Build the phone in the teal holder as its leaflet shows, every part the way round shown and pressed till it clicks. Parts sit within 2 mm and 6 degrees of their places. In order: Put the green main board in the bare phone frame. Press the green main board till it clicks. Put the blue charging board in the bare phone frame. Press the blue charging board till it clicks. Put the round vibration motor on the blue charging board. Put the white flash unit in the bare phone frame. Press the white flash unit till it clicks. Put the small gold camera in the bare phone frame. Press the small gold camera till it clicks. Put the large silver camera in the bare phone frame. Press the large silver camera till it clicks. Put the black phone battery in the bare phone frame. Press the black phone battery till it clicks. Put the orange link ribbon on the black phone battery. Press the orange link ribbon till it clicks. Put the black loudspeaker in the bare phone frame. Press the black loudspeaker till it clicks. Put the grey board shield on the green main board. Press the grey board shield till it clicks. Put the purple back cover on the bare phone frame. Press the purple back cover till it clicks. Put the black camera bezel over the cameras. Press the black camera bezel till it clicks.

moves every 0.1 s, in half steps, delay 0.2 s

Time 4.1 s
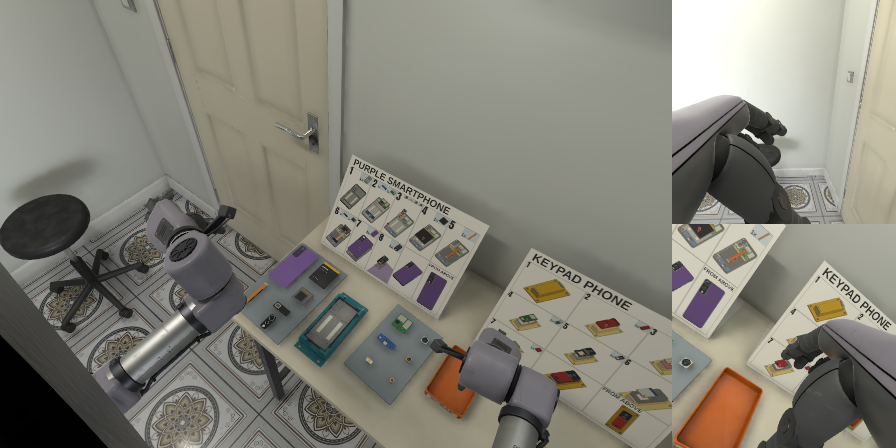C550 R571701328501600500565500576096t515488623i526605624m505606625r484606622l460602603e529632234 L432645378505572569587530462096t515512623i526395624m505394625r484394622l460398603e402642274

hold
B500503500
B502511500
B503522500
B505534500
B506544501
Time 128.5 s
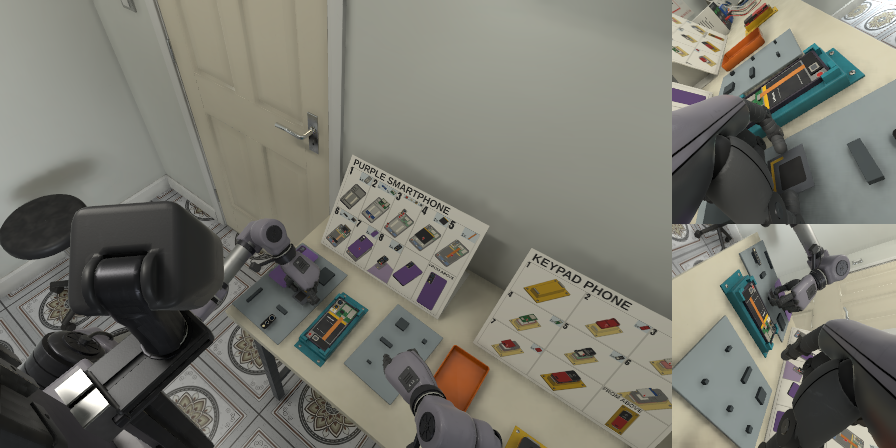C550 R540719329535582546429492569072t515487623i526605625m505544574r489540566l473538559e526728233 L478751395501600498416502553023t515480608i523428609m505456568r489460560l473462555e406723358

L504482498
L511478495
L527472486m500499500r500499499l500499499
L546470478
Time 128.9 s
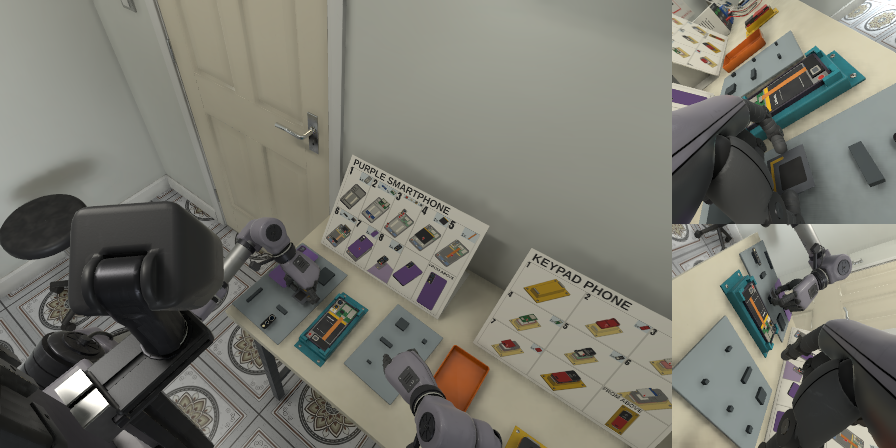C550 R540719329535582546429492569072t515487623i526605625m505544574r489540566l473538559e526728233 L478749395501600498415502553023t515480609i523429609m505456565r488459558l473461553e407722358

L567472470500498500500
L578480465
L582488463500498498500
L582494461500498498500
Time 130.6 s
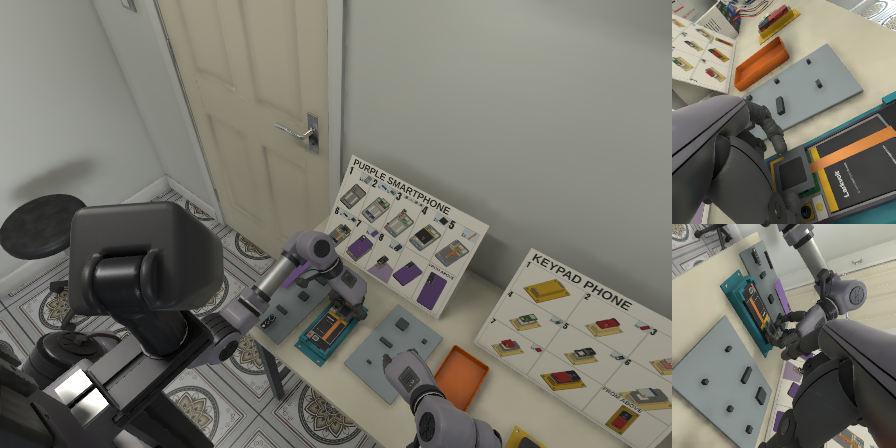C550 R540719329535582546429492570072t515487623i526605625m505544574r489540566l473538559e526728233 L509747381499600497414501551023t515480609i523429609m505455565r488458557l472461552e432720350

hold
hold
L500502500
Lt500496499i500503499
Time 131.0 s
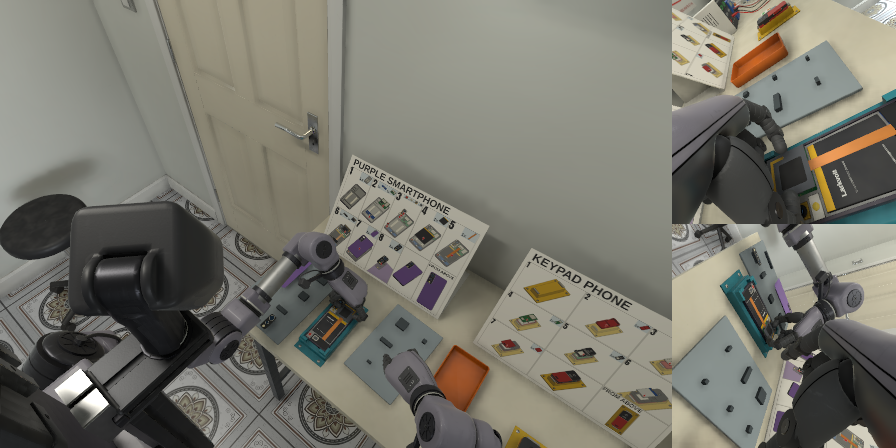C550 R540719329535582546429492569072t515487623i526605625m505544574r489540566l473538559e526728233 L509748381498600496414500551023t515480609i523429609m505455565r488458557l472461552e432720350

L500502500t500499500i500501500
Lt500501500i500499500
hold
Lt500502500i500498500
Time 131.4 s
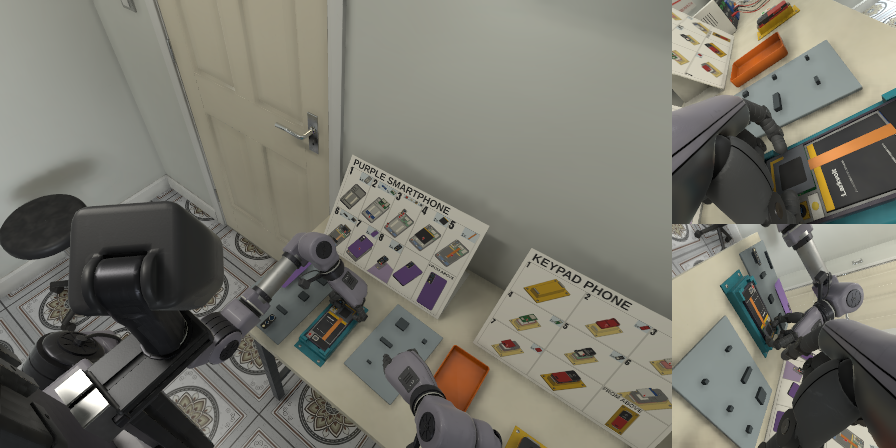C550 R540719329535582546429492569072t515487623i526605625m505544574r489540566l473538559e526728233 L509749381498600496414500551024t515480609i523428610m505455565r488458557l472461552e432720350

Lt500504500i500496500m500501504r500501503l500501503
Lt500503500m500501506r500501505l500501504
Lm500501507r500501506l500502505
Lm500500505r500501505l500501504
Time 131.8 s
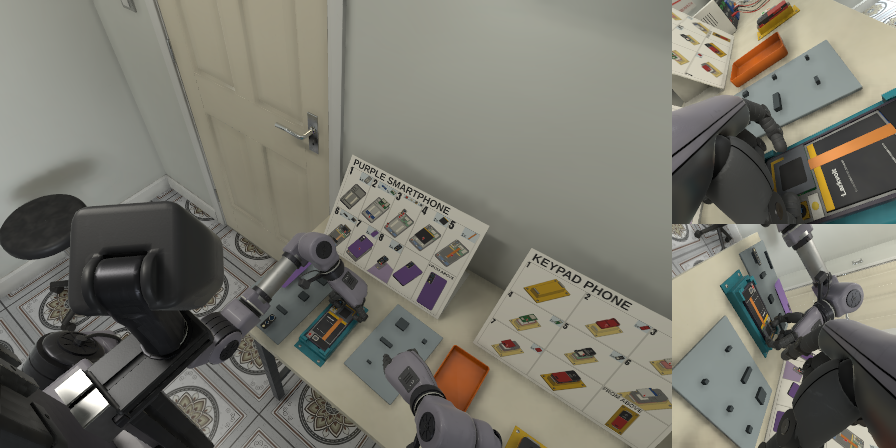C550 R540719329535582546429492569072t515487623i526605625m505544574r489540566l473538559e526728233 L509749381498600496414500551028t515483609i523425610m505456568r489459560l473461555e432720350

L500496500m500500503r500500504l500501503
L500490500m500500502l500500502
L500484500
L500484500498502500500r500500501
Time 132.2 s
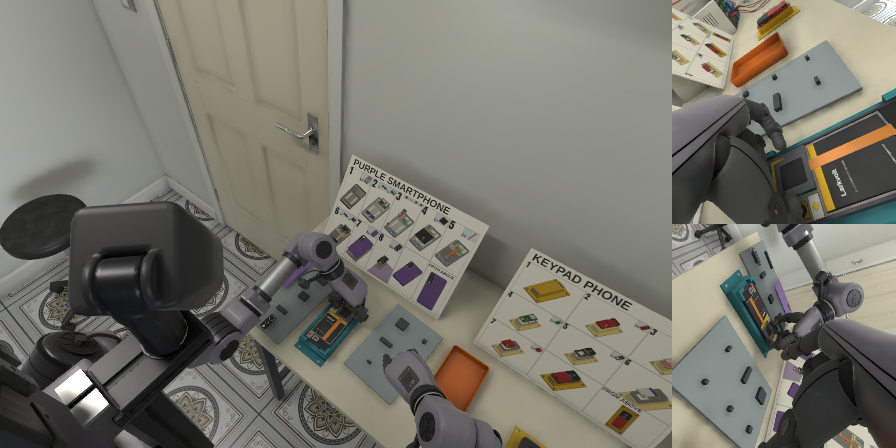C550 R540719329535582546429492569072t515487623i526605625m505544574r489540566l473538559e526728233 L509748381498600497414500551029t515484609i524424610m505456573r489460565l473463559e432720350

L500490500
hold
hold
L500500500
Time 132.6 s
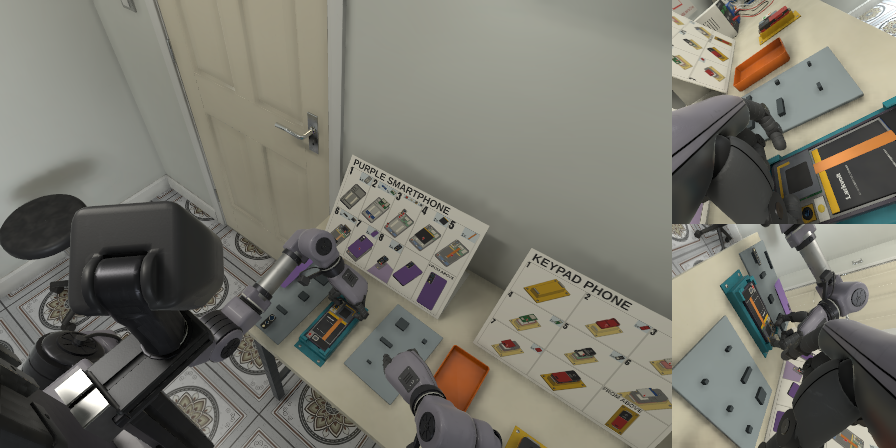C550 R540719329535582546429492569072t515487623i526605625m505544574r489540566l473538559e526728233 L509746381498600496414501551029t515484609i524424610m505457574r489460566l473462559e432719350

hold
L507498495499500494500
L515496487495500487500
L524500480490500481500
L526502478488500479500
L520506484492500483500
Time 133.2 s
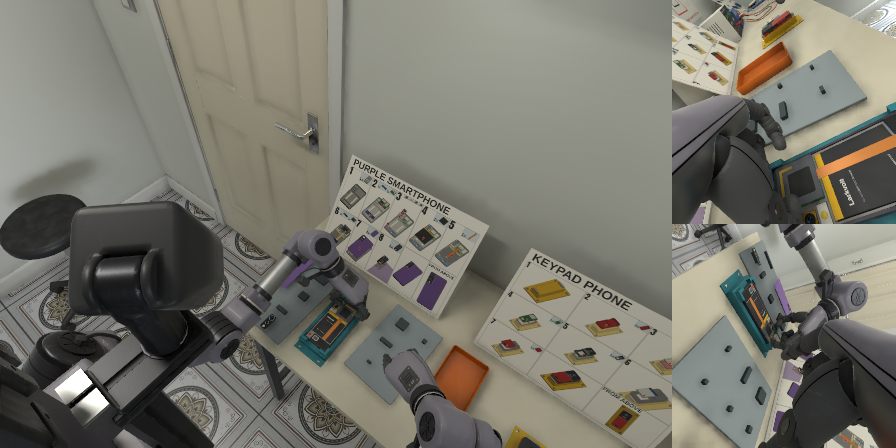C550 R540719329535582546429492569072t515487623i526605625m505544574r489540566l473538559e526728233 L511745379504600493414507551029t515484609i524424610m505457574r489460566l473462559e432720349

L511506491495500489500
L504510496
L500510500500500498500
L500510500
